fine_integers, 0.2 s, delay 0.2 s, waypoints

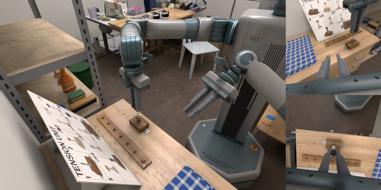R 643 -349 126, 0 0 -100, 24 97 0, 20. L 571 -147 145, 65 -41 -64, -53 -85 0, 24. Base. Camera 1024 -2 600, -60 -49 -63, -60 80 -4
64311,-34915,12597,3861,31131,-59,1957,57118,-14655,14528,25474,-7346,11929,2432,0,0,0

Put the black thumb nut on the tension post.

64151,-35036,12197,3607,31229,12,1159,57092,-14592,14494,25381,-7489,11875,2432,-13,0,-2
